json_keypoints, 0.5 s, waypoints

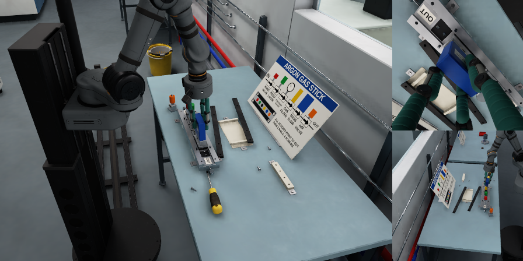R 416 38 125, 7 2 -100, -97 -25 -7, 38. Base. Camera 404 -993 846, -1 81 -59, 100 1 0
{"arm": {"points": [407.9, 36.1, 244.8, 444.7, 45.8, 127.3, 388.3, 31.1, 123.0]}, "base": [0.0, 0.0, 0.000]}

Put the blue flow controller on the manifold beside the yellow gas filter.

{"arm": {"points": [412.8, 37.5, 242.9, 440.9, 44.8, 123.9, 392.7, 32.2, 122.1]}, "base": [0.0, 0.1, 0.000]}
